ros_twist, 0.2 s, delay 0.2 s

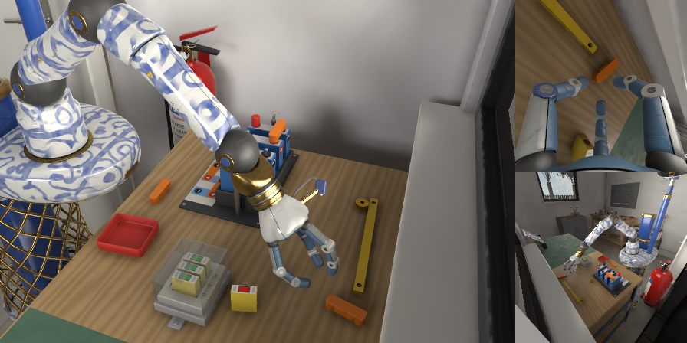R 745 -177 71, 63 -15 -76, 17 -93 32, 43, tips 0 -30 146, 25 15 147, -25 14 147. Base. Camera 823 -711 692, -26 75 -61, 94 33 0

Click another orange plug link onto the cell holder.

twist: {linear: {x: 0.093, y: -0.033, z: -0.090}, angular: {x: 0.00, y: 0.00, z: -0.03}}
gripper: {position: 0.046}
thumb: {thumb_x: 0.000, thumb_y: 0.000, thumb_z: 0.000}
index: {index_x: 0.000, index_y: 0.000, index_z: 0.000}
middle: {middle_x: 0.000, middle_y: 0.000, middle_z: 0.000}
cmd_vel: {linear: {x: 0.000, y: 0.000}, angular: {z: 0.00}}
